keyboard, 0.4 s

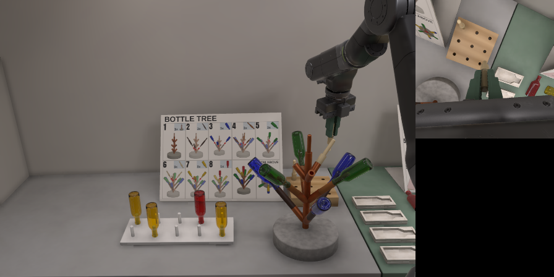R 361 470 1173, 0 98 20, 91 -8 40, 9. Base. Camera 712, -2 37 93, 100 5 0

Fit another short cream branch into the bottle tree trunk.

> a11 r66 s65 i10 q8 l2 x9
